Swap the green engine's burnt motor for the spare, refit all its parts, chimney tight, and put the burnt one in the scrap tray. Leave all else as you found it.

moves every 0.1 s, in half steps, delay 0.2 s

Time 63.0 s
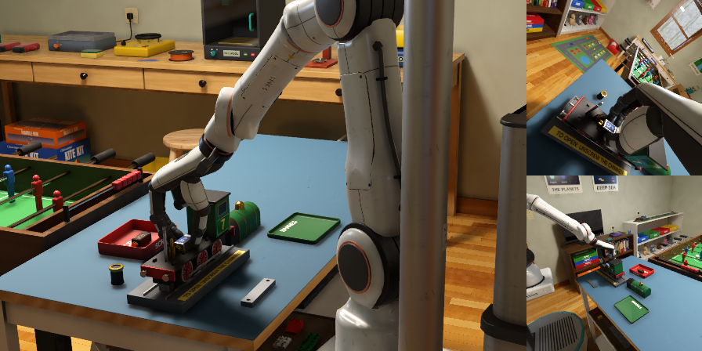C518 R457650633505599513410499543023t521544677i534589678m509589678r485561580l469559572e531531539

R502462500r500498505l501496506
R502452500i500501500r500498509l501498507
R500456498l501500505
R500470500r500499506l500501504
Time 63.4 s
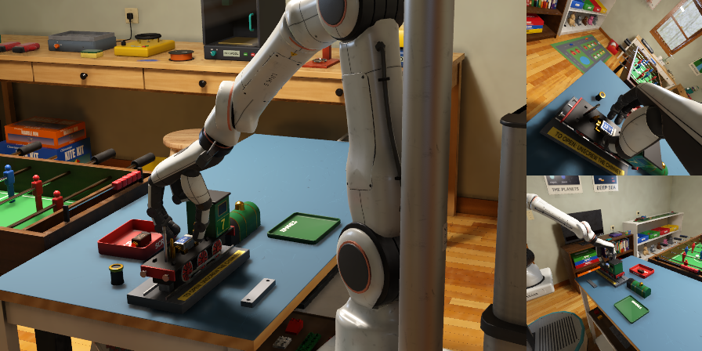C518 R457646633505599513410499543037t521537677i534596678m509596678r486559584l469556577e532531537

R502486500r500500503l501500503
Rr500500502
hold
hold
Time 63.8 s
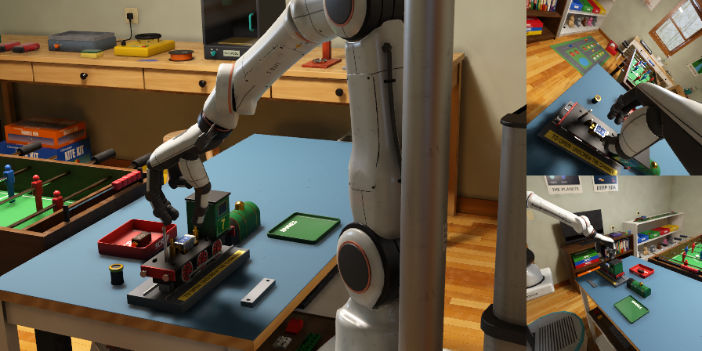C518 R457639633505599513410499543038t521537677i534596678m509596678r486557593l469556583e534530534

R500498500
hold
Rt500495501i499508502m499495496
Rt500479503i496525504m498477480
Rt500463502i495540501m499470457
Rt501461498i491539496m501476443
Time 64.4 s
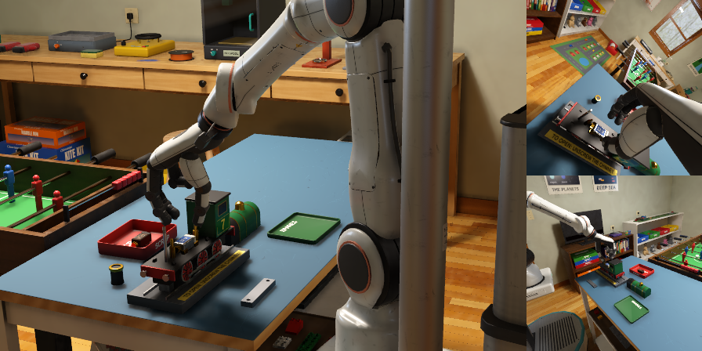C518 R457639633505599513410499543042t521533678i533602680m508591675r486557593l470555584e534530535

Rt501470495i492525494m502491454
Rt500484496i494510496m501497479
Rm500499492
Rm500500496
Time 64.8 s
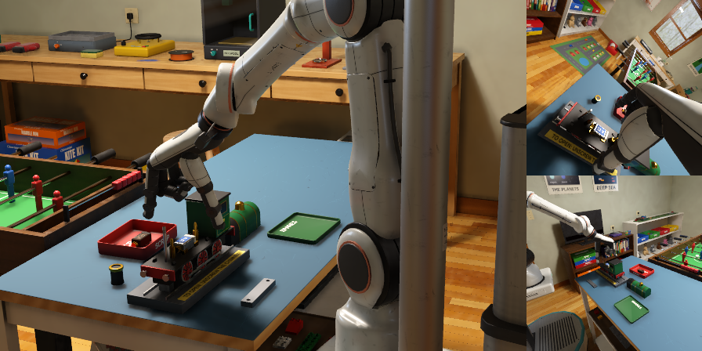C518 R457639633505599513410499543094t522488676i523645678m509562611r486557593l470555584e534530535

hold
hold
R515500493t500506501i499502499
R533504487t500511502i499497500
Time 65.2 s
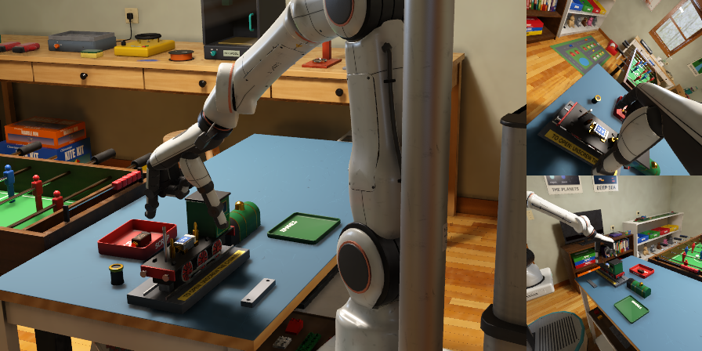C518 R457639633505599513410499543096t521485675i522642678m509562606r486557593l470555584e534530535

R560508477t500515501i500492500
R582512469498502500500t500513500i500494499
R595520464t500510500i500496498
R595532464t500511500i500494499
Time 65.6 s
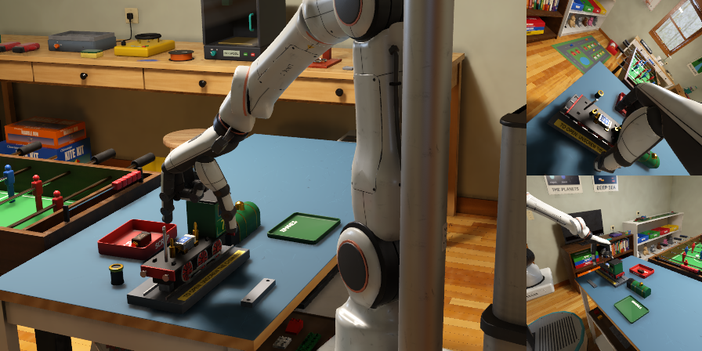C518 R467641630505599513410499543077t522499677i521633680m509562606r486557593l470556584e537530530

R589550464496500498500t500511500i500490500
R576566472496502496500t500510500i500489500
R554582479t500509500i500489500
R531586487t500509495i500489495
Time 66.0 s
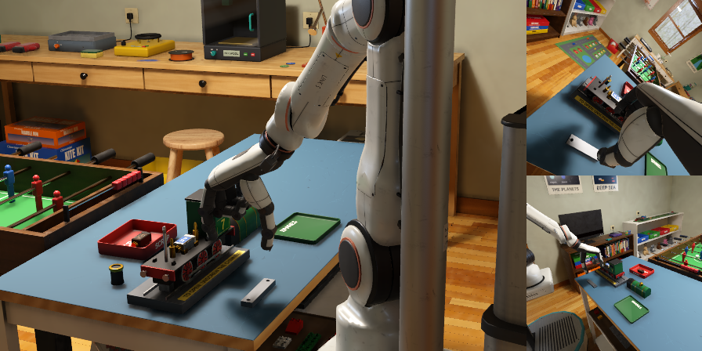C518 R486649622504599512410498544059t521513677i521623678m509562606r486557593l470556584e541530521

R514566495t500509489i500489488
R506542498t501509484i502488480
R502518498t500504490i502489484
R502506498500500500500t501504490i502491492
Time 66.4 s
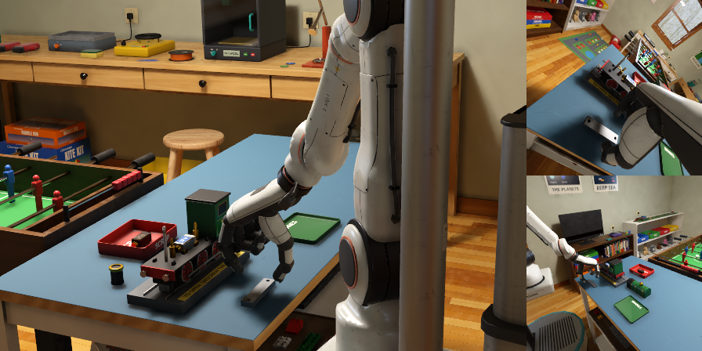C518 R492665620506599511411500545037t522526669i522607669m509562606r486557593l470555584e539530528

Rt501509493i500497498
Rt501505495i500498500
Ri500499500
Rt500500499
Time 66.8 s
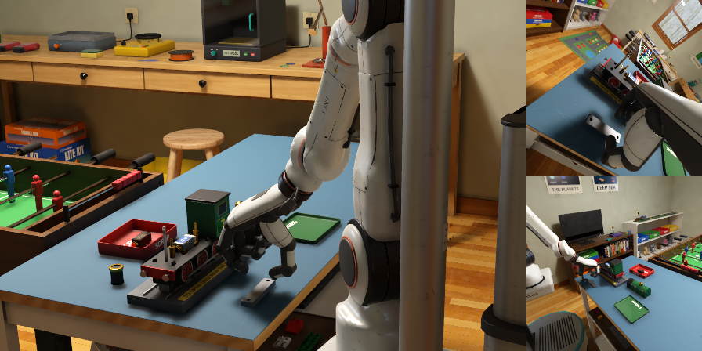C518 R493666620506599511411500545024t523534656i524597657m509562606r486557593l470555584e538530530

R498500500t500501500
Rt500502500i500499500
Rt501504499i501496499m500500498r500500499l500500499
Rt500501499i500499499m500500499r500500501l500500501
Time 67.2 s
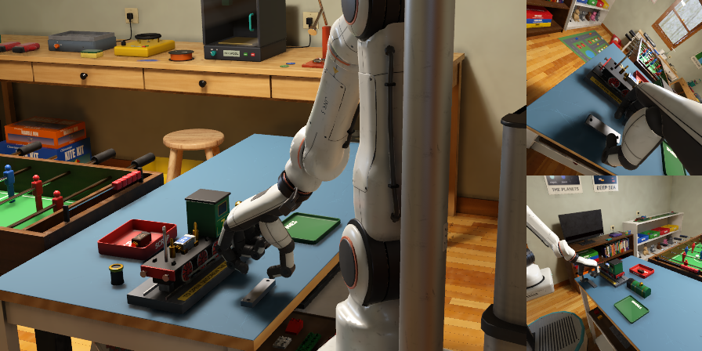C518 R492666620506599511411500545022t523535655i524596657m509562606r486557593l470555584e538530530

Rt501501500i500501500m500500501r500500501l500500501
Rm500500501
R500504498500498500500
R500510498500496500500
R500522500500496500500
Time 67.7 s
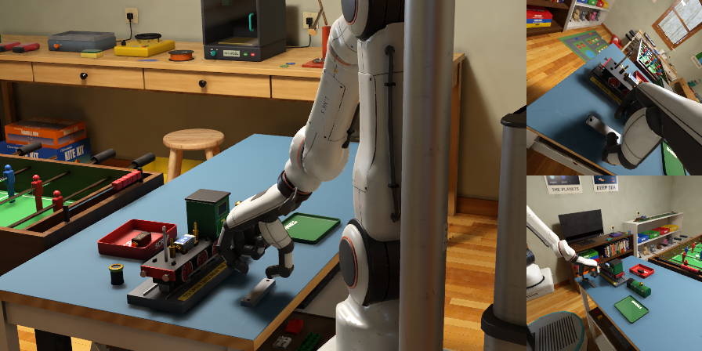C518 R492666620506599511411500545020t524537654i524595656m509562605r486557594l469555585e538530530

R498532500500496500500
R500536500500496500500
R500530500
R500520500
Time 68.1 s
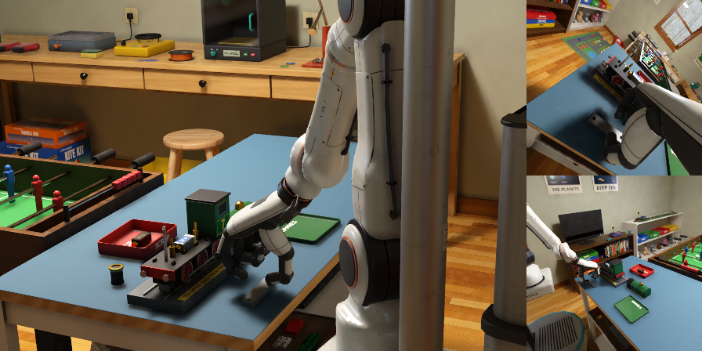C518 R492671620506599511409500542020t524538655i524596656m509562605r486557594l469555585e537530535

R500512498
hold
hold
Rt500503500i500498500
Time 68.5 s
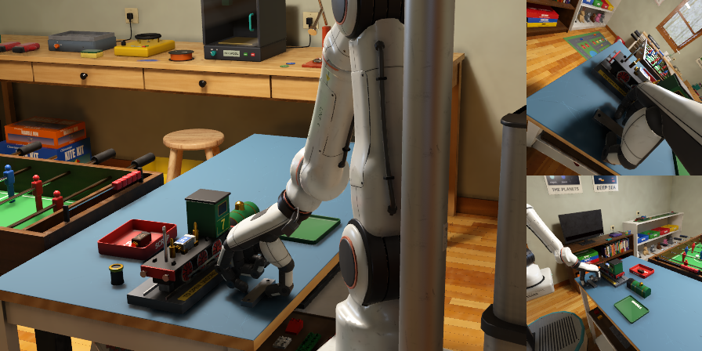C518 R492676620506599511409500541020t524538655i524596656m509562605r486557594l469555585e536531540

Rt500505500i500495500
hold
Rt500503500i501495500
Rt500497500i501495500
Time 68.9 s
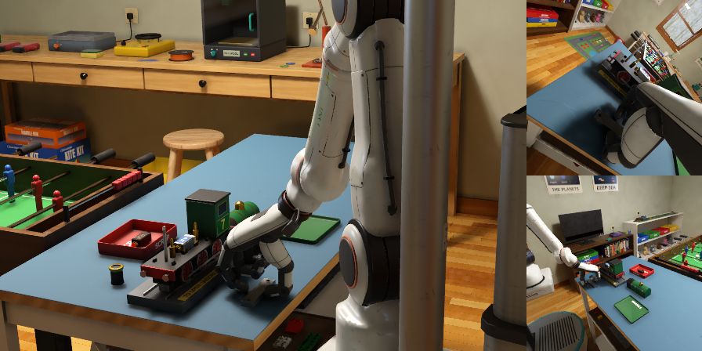C518 R492676620505599511409500541016t524540655i524594656m509561605r486557594l469555585e536531540

hold
R500500500i500495500
Ri500496500
Ri500496500
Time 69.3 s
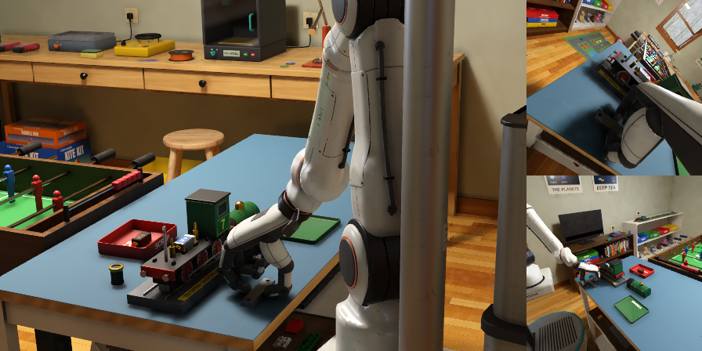C518 R492676620505599511409500541013t524540655i525588656m509561605r486557594l469555585e536531540

Rt500503500i500499500
Rt501507498i501497498m500500499r500500498l501500498
Rt501512496i501492496m500500496r500500496l501500496
Rt501516494i502487493m500500495r500500496
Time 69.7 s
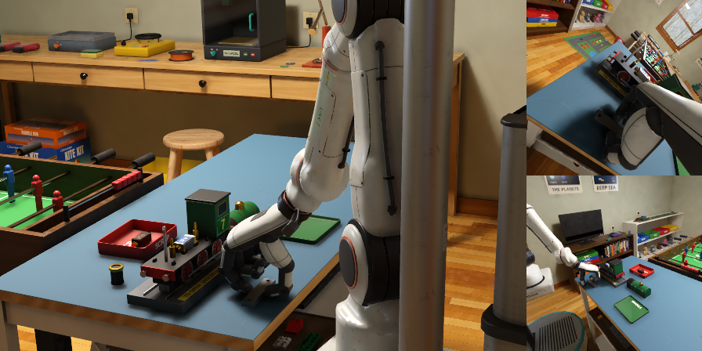C518 R492676620505599511409500541011t524540655i525585656m509561605r486557594l469555585e536531540

R500500500i502487493m500500495r500500496l501501496
R500502500t502516494i503485493m500500495r500500496l501501496
Rm500500496r500500496
R502504500m500500496r500501496l500501497
